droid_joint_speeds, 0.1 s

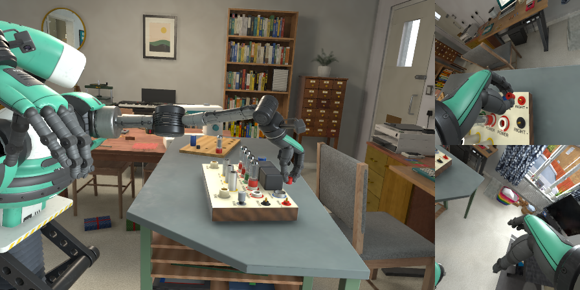R joints 137 92 -72 128 -79 103 -143, 343 -328 285, 1 0 -100, 100 0 1, 96, tips 15 -12 123, 21 106 124, 4 106 125, -13 107 122, -28 104 102. L joints 102 8 -70 39 40 -92 68, 732 167 131, -1 -1 -100, -71 -70 1, 10, tips 15 -33 124, 23 -58 125, 6 -59 125, -11 -43 56, -22 -42 51. Torso joints 199. Base. Camera 643 -729 433, -13 96 -24, 99 15 5

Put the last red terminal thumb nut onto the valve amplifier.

[0.00, 0.01, 0.00, 0.00, 0.00, 0.00, 0.00, 0.00, 0.000, 0.000, 0.000, 0.000, 0.000, 0.000, 0.000, 0.000, 0.000, 0.000, 0.000, 0.000, 0.000, 0.000, 0.000, -0.18, 0.07, -0.01, 0.16, -0.06, 0.06, 0.12, 1.00, 0.000, 0.000, 0.000, 0.000, 0.000, 0.000, 0.000, 0.000, 0.000, 0.000, 0.000, 0.000, 0.000, 0.000, 0.000, 0.000, 0.000, 0.000, 0.00]
